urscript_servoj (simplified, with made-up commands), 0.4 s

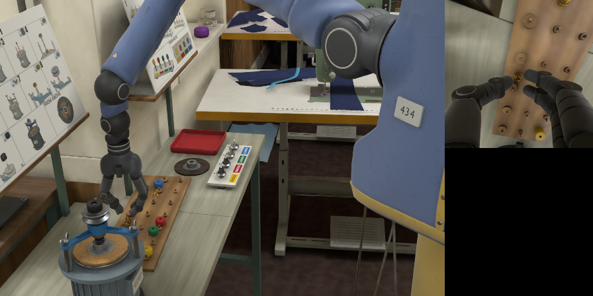R joints 2 108 -45 111 -45 3 -38, 395 -767 61, -1 -1 -100, -79 61 0, 17, tips 0 -21 176, 15 18 178, -15 19 178. Torso joints 746. Base. Camera 1063 538 936, -55 -71 -44, -78 63 -4
servoj([0.0429, 1.8870, -0.7796, 1.9405, -0.7924, 0.0485, -0.6586])
rq_move(227)
set_thumb([0.000, -0.021, 0.176])
set_index([0.015, 0.018, 0.178])
set_middle([-0.015, 0.019, 0.178])
set_torso([0.746])
set_base([0.000, 0.000, 0.0000])

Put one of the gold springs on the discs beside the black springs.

servoj([0.0399, 1.8805, -0.7717, 1.9283, -0.7996, 0.0532, -0.6650])
rq_move(228)
set_thumb([0.000, -0.020, 0.176])
set_index([0.015, 0.019, 0.178])
set_base([0.000, 0.000, -0.0003])
